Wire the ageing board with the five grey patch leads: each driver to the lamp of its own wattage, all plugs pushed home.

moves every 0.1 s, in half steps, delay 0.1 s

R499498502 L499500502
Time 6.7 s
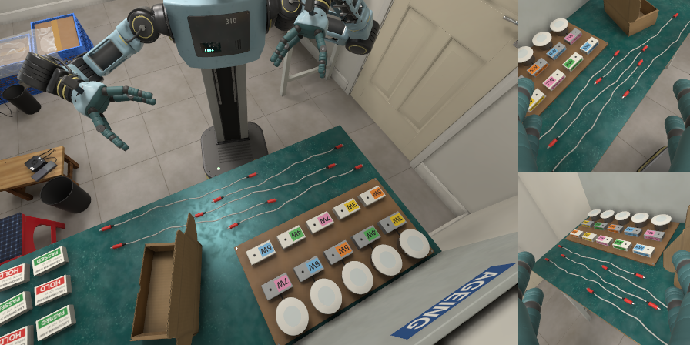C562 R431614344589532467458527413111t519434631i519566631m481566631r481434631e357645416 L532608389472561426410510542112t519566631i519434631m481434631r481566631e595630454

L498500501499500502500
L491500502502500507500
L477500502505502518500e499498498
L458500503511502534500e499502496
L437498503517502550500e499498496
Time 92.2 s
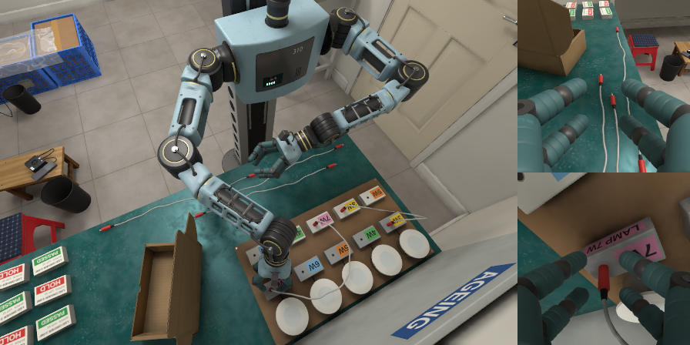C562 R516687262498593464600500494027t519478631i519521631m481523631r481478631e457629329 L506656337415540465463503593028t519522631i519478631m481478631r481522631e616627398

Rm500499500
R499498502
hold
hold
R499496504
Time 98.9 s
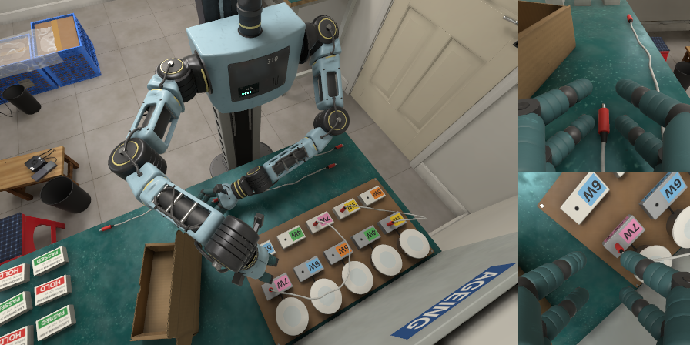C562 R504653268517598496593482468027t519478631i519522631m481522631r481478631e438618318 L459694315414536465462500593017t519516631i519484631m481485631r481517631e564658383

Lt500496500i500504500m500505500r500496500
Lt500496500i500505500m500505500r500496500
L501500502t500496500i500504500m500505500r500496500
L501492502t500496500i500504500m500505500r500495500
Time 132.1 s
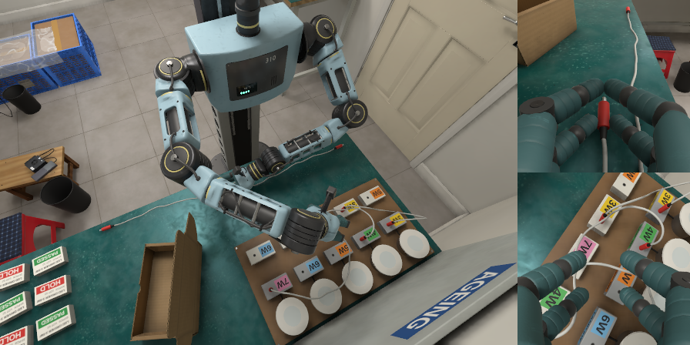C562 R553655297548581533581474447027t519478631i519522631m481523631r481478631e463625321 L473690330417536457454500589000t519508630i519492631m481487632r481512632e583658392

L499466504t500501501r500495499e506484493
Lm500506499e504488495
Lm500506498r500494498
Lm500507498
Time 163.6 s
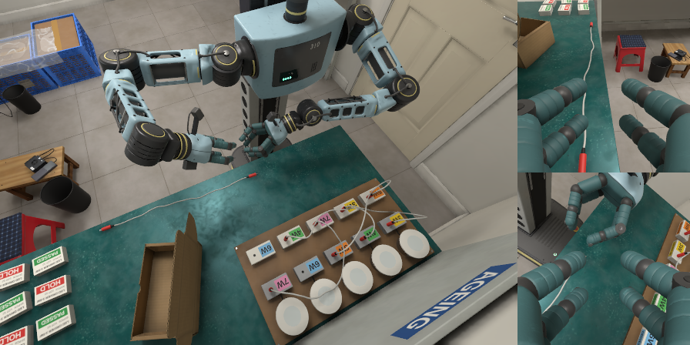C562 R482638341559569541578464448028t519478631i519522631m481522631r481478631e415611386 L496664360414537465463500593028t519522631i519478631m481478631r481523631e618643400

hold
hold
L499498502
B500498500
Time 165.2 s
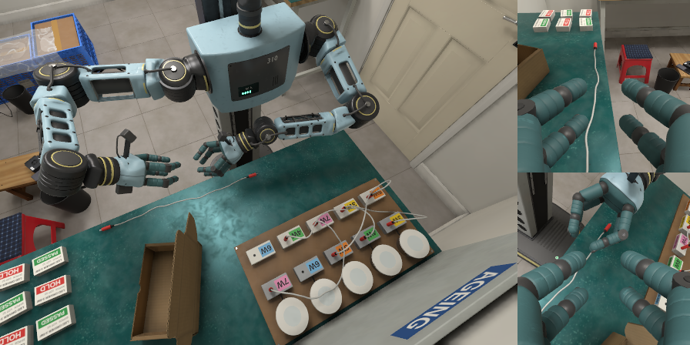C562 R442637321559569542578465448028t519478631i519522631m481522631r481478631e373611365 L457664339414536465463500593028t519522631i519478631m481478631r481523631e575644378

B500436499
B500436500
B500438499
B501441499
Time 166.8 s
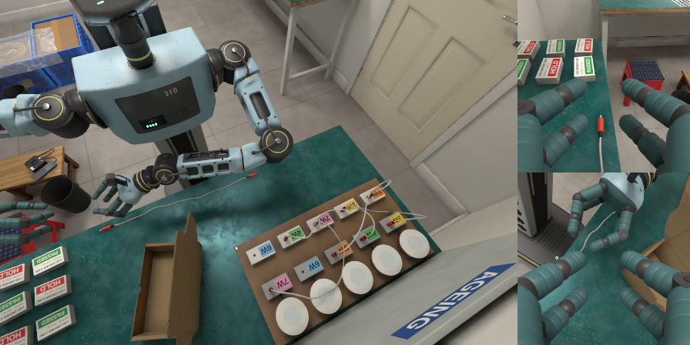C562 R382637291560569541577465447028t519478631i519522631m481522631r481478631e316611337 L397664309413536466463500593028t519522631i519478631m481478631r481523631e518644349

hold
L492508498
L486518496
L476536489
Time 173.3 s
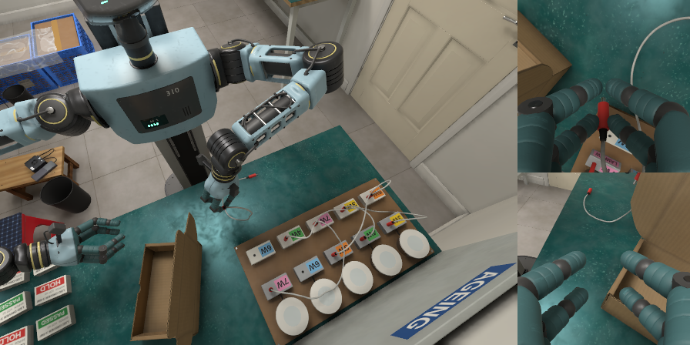C562 R413660287577549542555482419028t519478631i519522631m481522631r481478631e321619321 L485662307488598482572521567002t519509631i519491631m481489632r481511632e543598373

L588550422485528456500e482506466
L574556419484528458500m500521490e476508458
L560562417486528461500r500479489e470512450
L543560425487526465500m500521489
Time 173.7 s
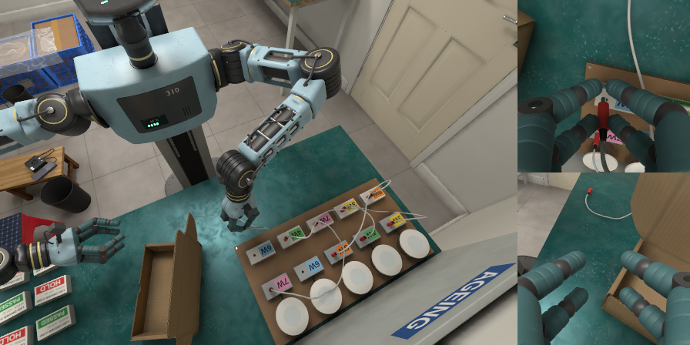C562 R413660287577549542555482419028t519478631i519522631m481522631r481478631e321619321 L497670296504597476583510555002t519509631i519491631m481489632r481511632e540599367

L528550441489520472500m500522489r500478489
L515534461491514481500
hold
Lm500523489
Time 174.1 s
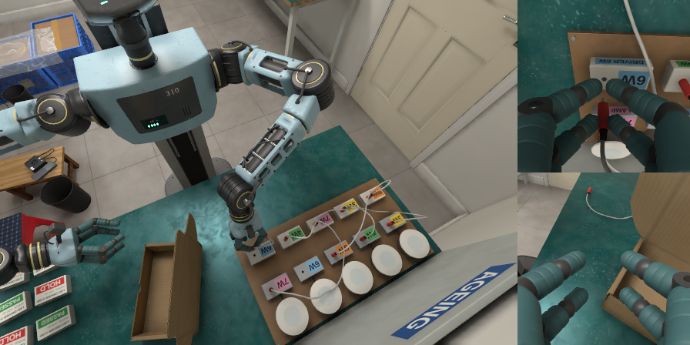C562 R413660287577549542555482419028t519478631i519522631m481522631r481478631e321619321 L501677286515594470589500545002t519509631i519491631m481489632r481511632e536602361

Lr500477488
Lm500523488
L501500502
hold
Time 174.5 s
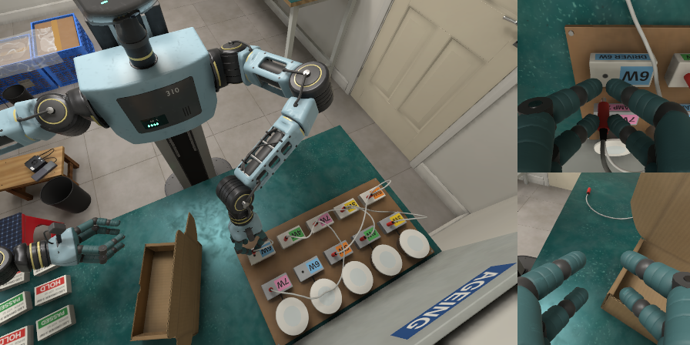C562 R413660287577549542555482419028t519478631i519522631m481522631r481478631e321619321 L501678286516594469589500545002t519509631i519491631m481489632r481511632e536602361

Lm500524488r500476488
Lm500524487r500476487
hold
hold
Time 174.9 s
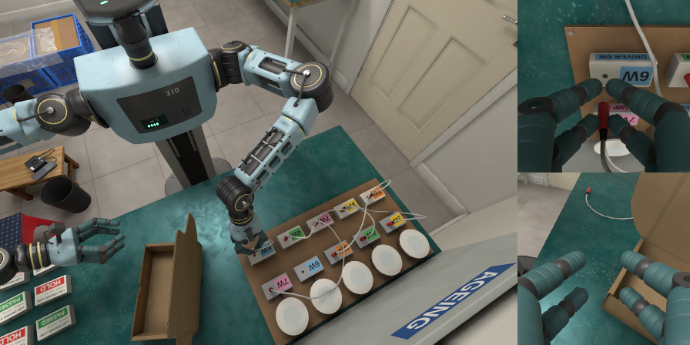C562 R413660287577549542555482419028t519478631i519522631m481522631r481478631e321619321 L501678286516594469589500545002t519509631i519491631m481489632r481511632e536602361

Lm500525487r500475487
hold
L501506502m500525486r500475486
L503528503497500497500
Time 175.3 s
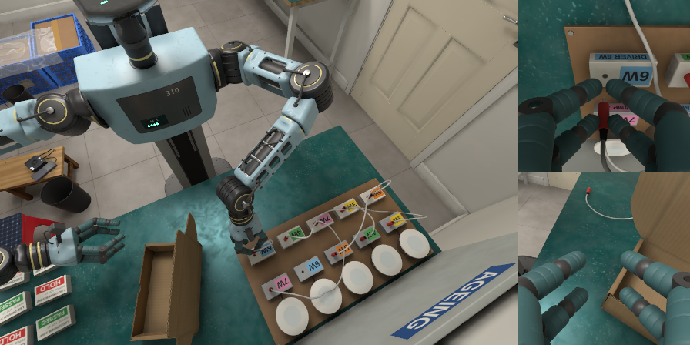C562 R413660287577549542555482419028t519478631i519522631m481522631r481478631e321619321 L501678286516594469589500545002t519509631i519491631m481489632r481511632e536602361

L503546503493500496500r500474486
L503552503m500526486
L501546502
L501536502
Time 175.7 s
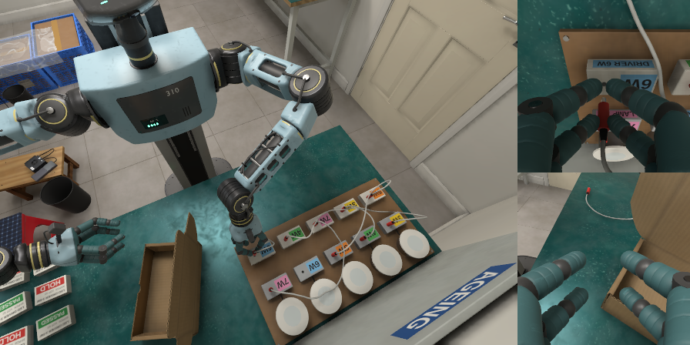C562 R413660287577549542555482419028t519478631i519522631m481522631r481478631e321619321 L502685286517593466589500545002t519509631i519491631m481489632r481511632e536605360

R501498504 L501528502m500526485r500473485
L501524502
L501518502m500527485
hold
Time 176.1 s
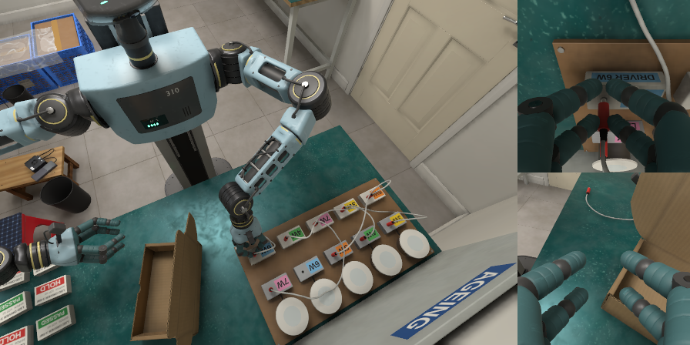C562 R413660287577549542555482419028t519478631i519522631m481522631r481478631e321619321 L502689286517592466589500545002t519509631i519491631m481490631r481511632e536607359

hold
R502500501 L501508502m500527485r500472484
hold
hold
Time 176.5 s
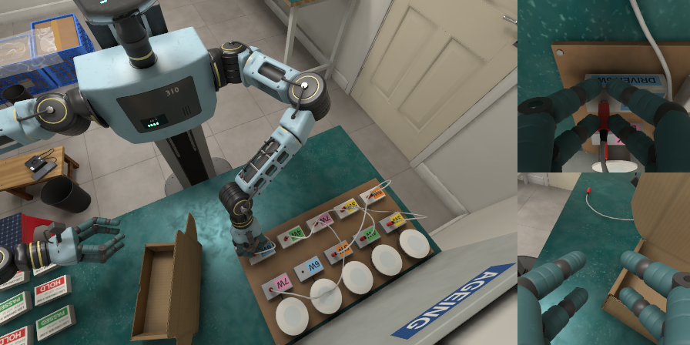C562 R413660287577549542555482419028t519478631i519522631m481522631r481478631e321619320 L502690286518592465589500545002t519509631i519491631m481490631r481511631e536608359

hold
L501506502m500528484
L501508502r500471483
L501510502
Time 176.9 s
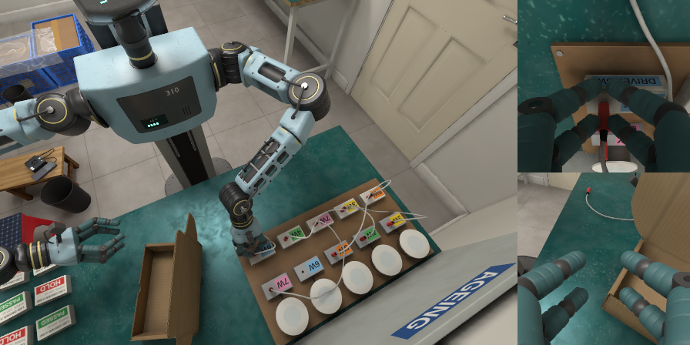C562 R413660287577549542555482419028t519478631i519522631m481522631r481478631e321619320 L502690286518592465589500545002t519509631i519491631m481490631r481511631e536608359

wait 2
Lm500529484
L501506502
Lr500470483
Lm500529483r500470482
hold
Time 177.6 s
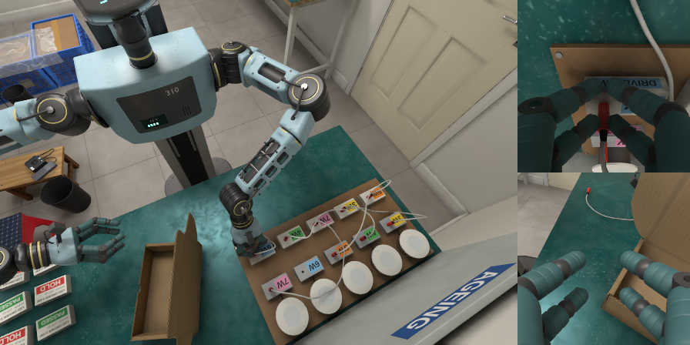C562 R413660287577549542555482419028t519478631i519522631m481522631r481478631e321619320 L502691286518592465589500545002t519509631i519491631m481490631r481510631e536608359

Lm500530483
hold
L501506502
L501510502r500469482
hold
L501512502m500530482r500469481
Lm500531482e495500495
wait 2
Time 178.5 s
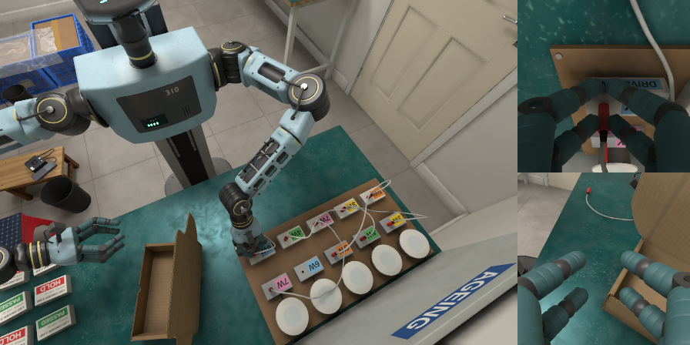C562 R413660287577549542555482419028t519478631i519522631m481522631r481478631e321619320 L502691286518592465589500545002t519509631i519491631m481490631r481510631e536608359

Lr500468481
hold
hold
R510500509504502501500 L503510503504506501500t500496498i500506497m500515493r500484493
R518502519508504500500 L503508503502512501500t500491496i500514493m500521489r500479489
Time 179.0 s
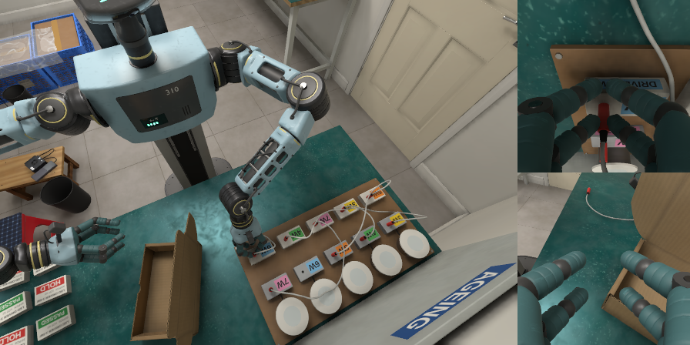C562 R414660288577548542555483418028t519478631i519522631m481522631r481478631e321619320 L502691286517592465590500544000t519507630i519493630m481489631r481511631e536607359

R530504541515508498500 L503504503502506501500t500497497i500507496m500513493r500487493
R537504562522512496500 L502500501502496501500t500508500i500493500m500499498r500500498
R532508579526514495500 L500498500t500514502i500484502m500490500r500510500
R522514585528514495500 L499496502t500513502i500484502m500489501r500511501
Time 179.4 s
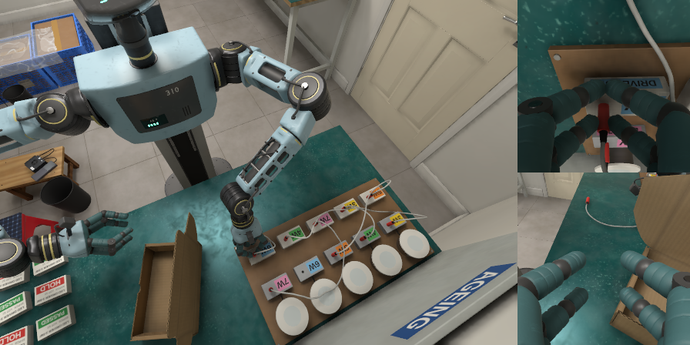C562 R419661295580543542551490414028t519478631i519522631m481522631r481478631e320618322 L502691286517592465590499544009t519514630i519489630m481487630r481513630e536607359

R508520571524512496500 L499488504500500500500m500489501r500511501
R499522549519510497500 L500472506498504499500m500495500r500505500
R496516528 L506440514494512498500
L514406525492516498500
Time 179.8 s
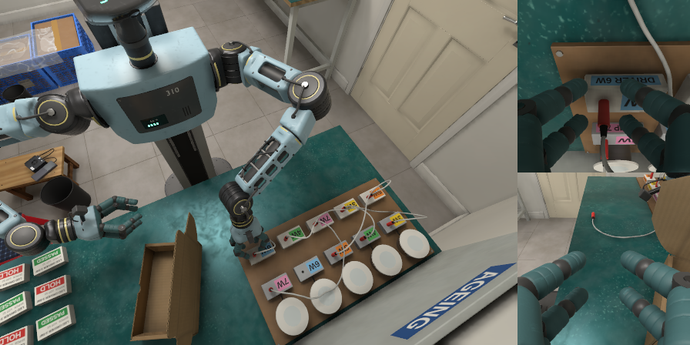C562 R420664304583536542545499411028t519478631i519522631m481522631r481478631e319616326 L502687286517592464591499542027t519522631i519478631m481478631r481522631e537606360

R500504506 L523386546490522497500e543444584
L533382569488524497500e551448609
L544396591488524497500e557462632
L549416602488524497500
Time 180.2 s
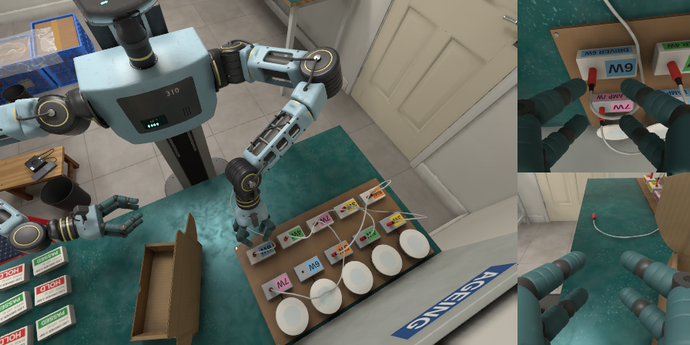C562 R420664304583536542545500411028t519478631i519522631m481522631r481478631e319616326 L508667297513589456596500529028t519522631i519478631m481478631r481522631e545598376

L544442591492520498500
L532464571495514496500
L519480543
hold
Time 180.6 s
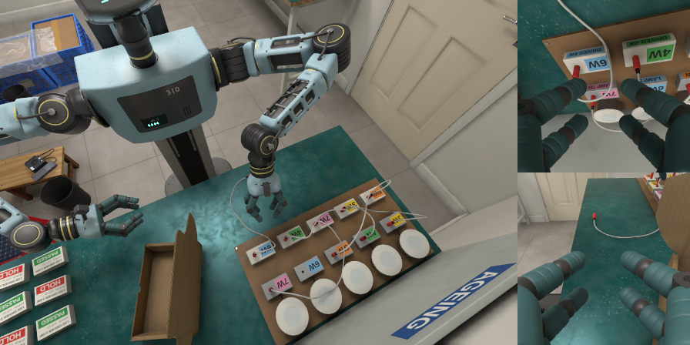C562 R420664305583536542545500411028t519478631i519522631m481522631r481478631e319616326 L513662307511587452598500522028t519522631i519478631m481478631r481522631e551598393

L502496509500502500500
hold
hold
L501500502
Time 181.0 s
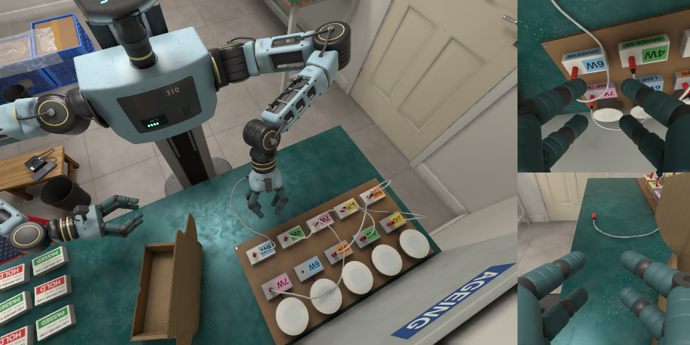C562 R420664304583536542545500411028t519478631i519522631m481522631r481478631e319616326 L513661308510587452598500521028t519522631i519478631m481478631r481522631e552599395

hold
B500503500
B499511500
B497523500
B496535501
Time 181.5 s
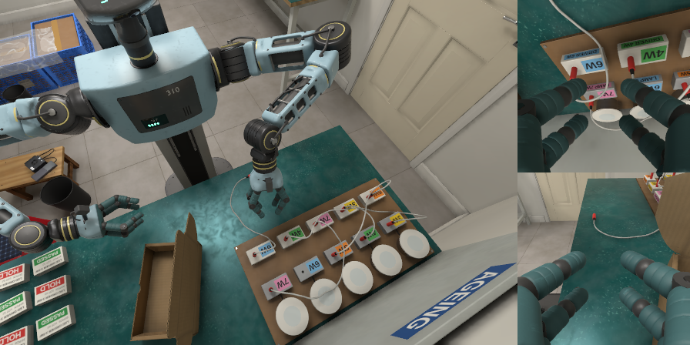C562 R421665305584535542545500411028t519478631i519522631m481522631r481478631e322616328 L515661308511587452598500521028t519522631i519478631m481478631r481522631e555599397

B495545501
B494554501
B493561501
B493565501
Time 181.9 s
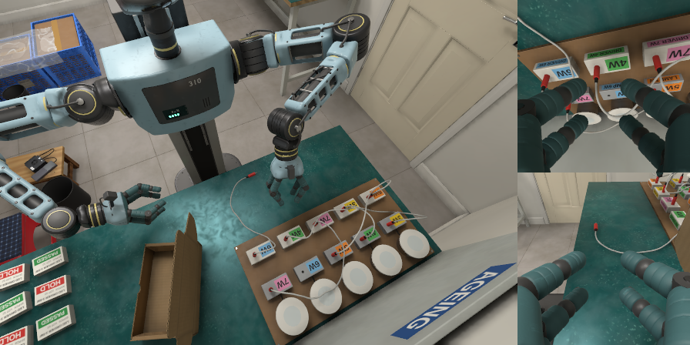C562 R439664317583536542545500411028t519478631i519522631m481522631r481478631e341616340 L533661320510587452598500521028t519522631i519478631m481478631r481522631e574599410

B493566501
B493566501
B493564502
B493559502
